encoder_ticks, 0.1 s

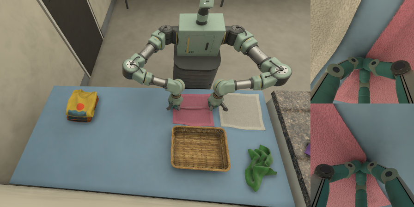R joints 96 34 -108 119 -120 89 26, 419 -132 815, 0 0 -100, -84 -54 0, 0, tips 0 -11 145, 2 2 147, -9 2 144. L joints 94 32 -107 120 -121 90 34, 407 119 815, 0 -1 -100, 89 -46 0, 0, tips 0 8 142, 3 0 146, -13 -3 145. Torso joints 282. Base. Camera 974 -146 1835, -49 -11 -87, -10 99 -7
3138,2430,815,3397,688,3057,2345,0,0,-11,145,2,2,147,-9,2,144,3122,2417,836,3417,673,3072,2432,0,0,8,142,3,0,146,-13,-3,145,282,0,0,2048

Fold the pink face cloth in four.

3134,2426,814,3396,685,3056,2349,40,0,17,125,-33,-19,107,25,-14,113,3118,2412,834,3415,670,3072,2436,36,0,-14,128,-32,18,108,24,14,113,282,0,0,2048
